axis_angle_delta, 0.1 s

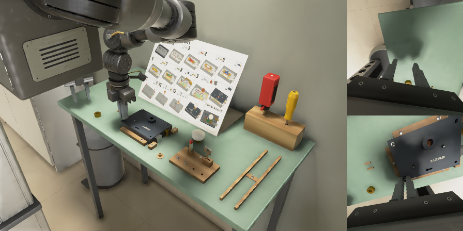R 341 73 59, 0 0 -100, -8 -100 0, 8. L 316 313 45, 0 0 -100, 94 -34 0, 41. Base. Camera -173 -649 659, 60 56 -57, 68 -74 0

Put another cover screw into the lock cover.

right position: 0.0 0.0 -0.1; rotation: 0.65 -0.53 -0.54 0.2; gripper: 0.0
left position: 0.0 0.0 0.0
base: 0.0 0.0 0.0
